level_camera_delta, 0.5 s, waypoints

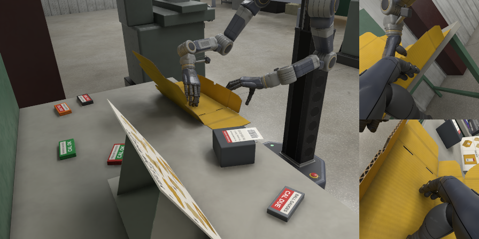R 19 565 1281, -20 98 -9, 32 -3 -95, 96, tips 14 -10 124, 20 102 125, 4 101 125, -12 102 122, -28 99 105. L 232 567 1295, -49 86 17, 81 52 -29, 93, tips 15 7 124, 21 -101 126, 4 -101 125, -13 -102 122, -28 -101 104. Base. Camera 1380, -3 46 89, 100 6 0

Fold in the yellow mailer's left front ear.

R500517503501499499485t502521503i501490502m500495500l500501499 L517444455506493498502t500502500i500499500m500498500r500500500l500499500 B500500500
